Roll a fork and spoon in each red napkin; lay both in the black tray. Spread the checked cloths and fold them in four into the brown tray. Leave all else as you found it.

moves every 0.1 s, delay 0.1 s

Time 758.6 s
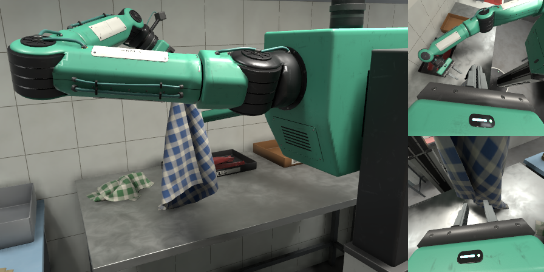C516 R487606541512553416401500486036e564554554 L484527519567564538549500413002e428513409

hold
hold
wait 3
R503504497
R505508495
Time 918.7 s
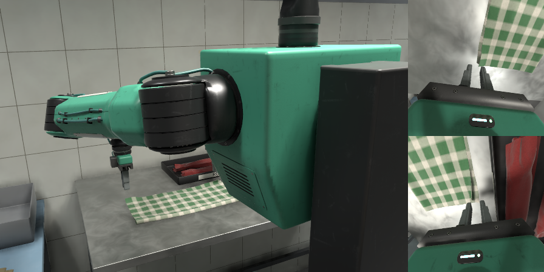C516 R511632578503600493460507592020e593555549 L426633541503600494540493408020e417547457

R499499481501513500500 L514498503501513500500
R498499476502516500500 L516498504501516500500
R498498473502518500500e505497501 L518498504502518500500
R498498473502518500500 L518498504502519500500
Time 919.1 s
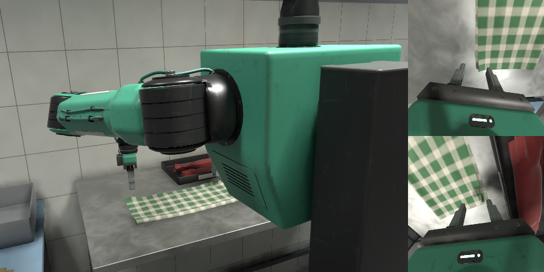C516 R510632569501600495480505598050e596556549 L432632543502600495520495402050e418546458

R498497474501518500500 L518498505502519500500
R498498474501518500500 L518498506502518500500
R498498473502519500500 L519499506502518500500
R497498473502519500500 L518498505502518500500e507497508
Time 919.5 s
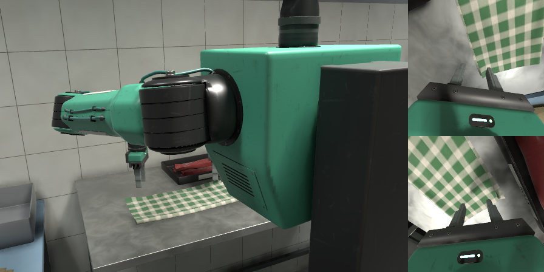C516 R509630558500600498508502600050e598555549 L440631546501600497492498400050e420546460

R496499473501519500500 L518499505502518500500
R494500473501518500500 L519500505502518501500
R493502473501518500500 L519503505501519500500
R491502474501518500500 L519503506501518500500
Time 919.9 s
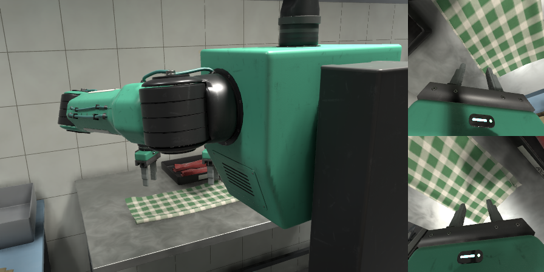C516 R507630548500600499532501595050e597557549 L447631548500600500468500405050e423545463

R489503474500519500500 L519504506500518500500
R487504473500519500500 L519505506500518500500
R486506473500518499500e481507497 L519506506500519500500e514503510
R485506473500518500500 L519506506501519500500e513502510
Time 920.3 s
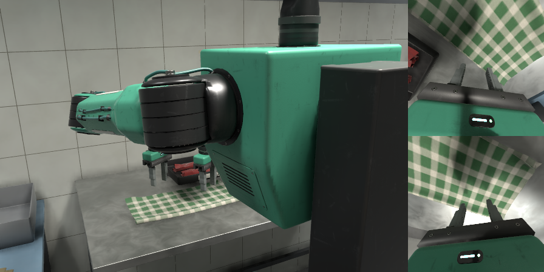C516 R501631536500600500560500580050e592561548 L456633551500600500440500420050e428547467

R485506475500518500500 L519506506501518500500
R485506474500519500500 L518507506500518500500
R484506473500519500500 L519507507500518500500
R485506474500518500500 L518507506500517500500
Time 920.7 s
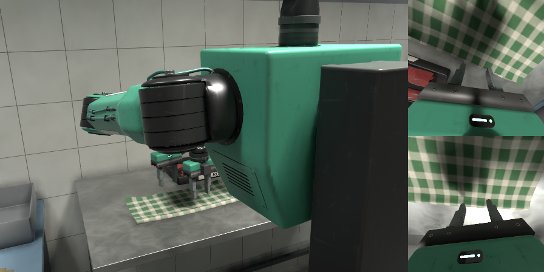C516 R494634525500600500580500561050e584565545 L464635554500600500420500439050e433549471

R488505479500514500500 L515505505501514500500
R492503485500510500500 L511504503501511500500
R496501492 L506502501
R499501497500502500500
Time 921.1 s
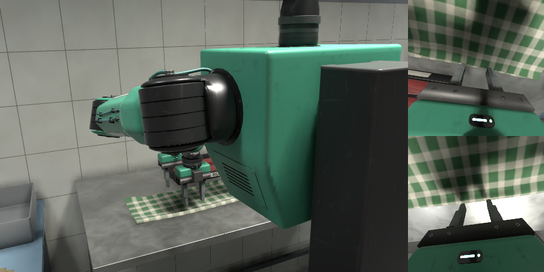C516 R489635517500600500590500544050e577569543 L469637556500600500410500456050e438551473

R500501499 L501500499500500500500
hold
L500501499
R500503499 L500503499
R501507499 L501506499
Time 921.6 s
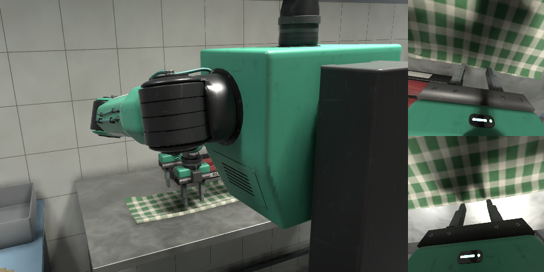C516 R489636517500600500590500544050e577569542 L470637556500600500410500456050e439551474

R501510498 L501508499
R501513498 L501510499
R501514498 L501512498e504504502
R501514497e500503499 L501512498
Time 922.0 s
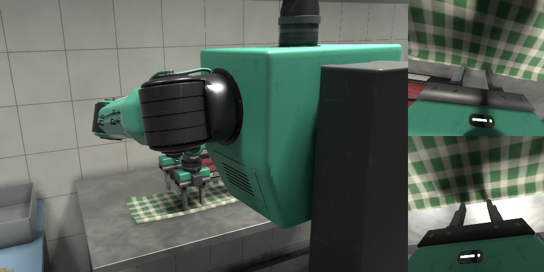C516 R489639517500600500590500544050e577571541 L470640556501600500410500456050e440554474

R501511497 L500509498
R501507498 L500506499
R501504499 L500504499
hold
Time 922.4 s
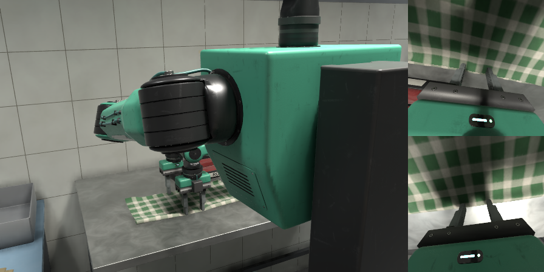C516 R489644516500600500590500544050e577573541 L470644556500600500410500456050e441555474

R500502500
hold
R500502499500500500497 L500503499500500500497
R500502499500500500496
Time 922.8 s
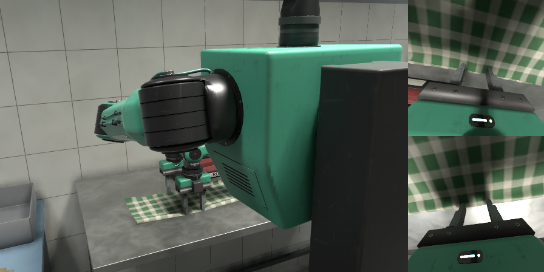C516 R489644516500600500590500544049e577573541 L470644556500600500410500456049e441555474

L501503499500500500497
R501502499500500500497
L500503498500500500497
R501502500500500500497
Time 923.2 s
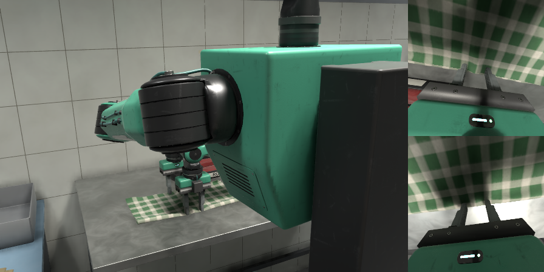C516 R489644516500600500590500544043e577573541 L470644556500600500410500456041e441555474

L500503499500500499497
R500502499500500500497
L501503498500500500497
R500502499500500500497
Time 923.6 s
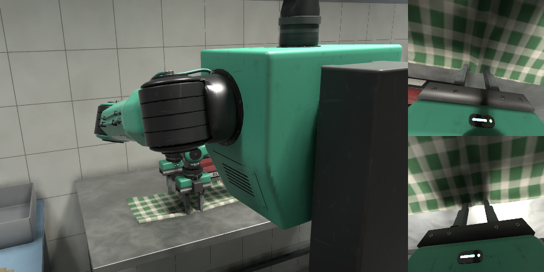C516 R489644516500600500590500544037e577573541 L470644556500600500410500456036e441555474

L501503499500500500497
R500502499500500500497
L500503499500500500497
R501502500500500500497
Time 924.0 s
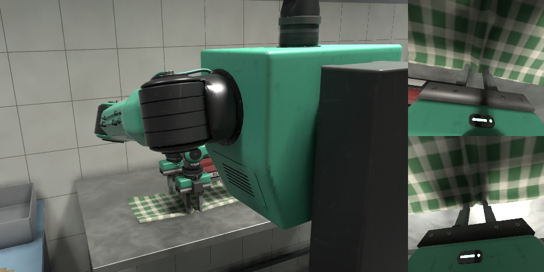C516 R489644516500600500590500544032e577573541 L470644556500600500410500456030e441555474

L500503499500500500497
R500502499500500500497
R500502499 L501503498500500499497
R500502499500500500497
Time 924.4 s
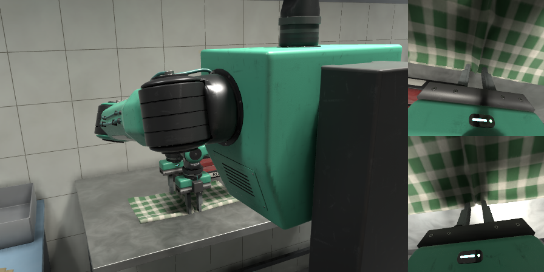C516 R489644516500600500590500544026e577573541 L470644556500600500410500456025e441555474

L500503499500500500497
R501502499500500500497
L501503499500500500497
R501502499500500500497
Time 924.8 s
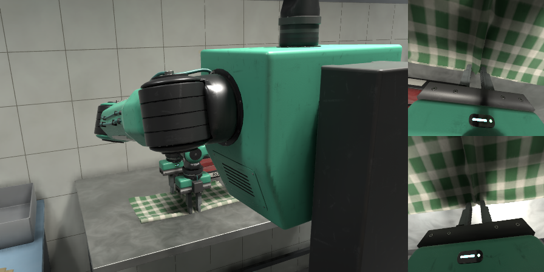C516 R489644516500600500590500544020e577573541 L470644556500600500410500456022e441555474

L500503498500500500497
R500502499500500500497
L500503499500500500497
R500502499500500499497
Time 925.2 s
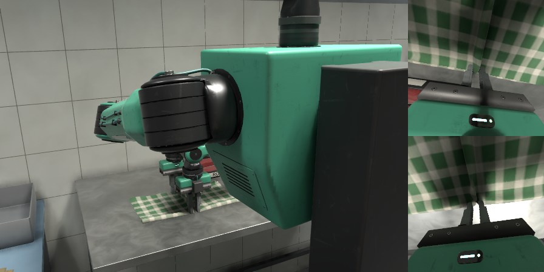C516 R489644516499600500590500544015e577573541 L470644556500600500410500456016e441555474

L501503498500500500497
R501502499500500500497
L501503499500500500497
R501502500500500500497
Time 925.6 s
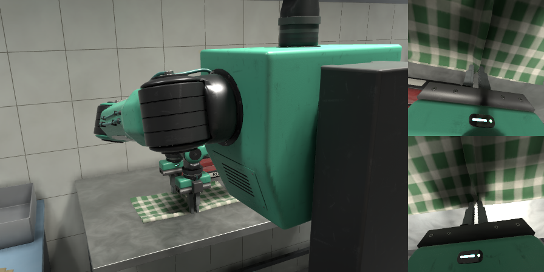C516 R489644516500600500590500544009e577573541 L470644556500600500410500456008e441555474

L500503498499500500497
R500502499500500500497
hold
hold
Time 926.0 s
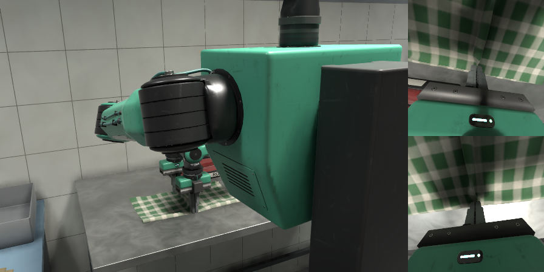C516 R489644516500600500590500544001e577573541 L470644556500600500410500456003e441555474

R500502499500500500508
hold
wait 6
R500502499499500500506
hold
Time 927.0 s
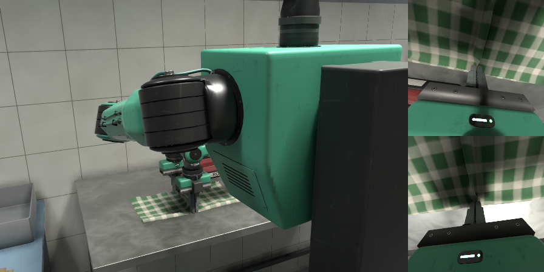C516 R489644516500600500590500544002e577573541 L470644556500600500410500456003e441555474

R501502499500500500500
hold
hold
R500496499 L500497499
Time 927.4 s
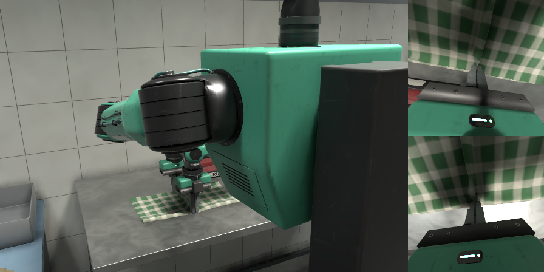C516 R489644516499600500590500544002e577573541 L470644556500600500410500456003e441555474

R500491499 L500492499
R500487499 L501488499
R501486499 L501486498
R501487500 L500486499
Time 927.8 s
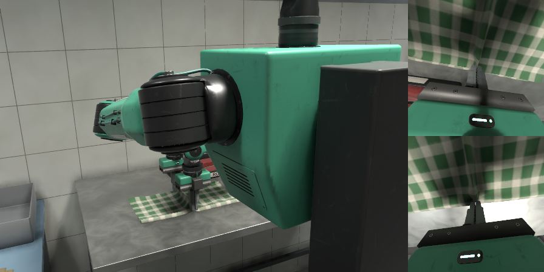C516 R489641516500600500590500544002e577572541 L470642556500600500410500456003e440553474

R500489500 L500488499
R500493499 L501493499
hold
R501500499
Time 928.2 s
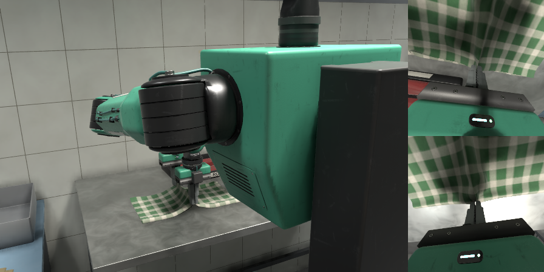C516 R489636516500600500590500544002e577570542 L470636556500600500410500456003e438551474

hold
L500500499
R500501499 L500501499
R500505499 L500505499
R500510499 L501509499
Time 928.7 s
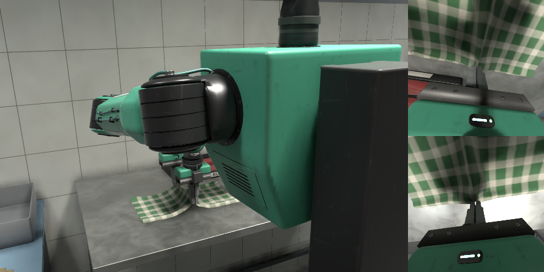C516 R489636516500600500590500544002e577570542 L470636556500600500410500456003e438551474

R500512499 L501510499
R501512499 L500510499
R501512499 L500511499e504503501
R500511499 L500510499
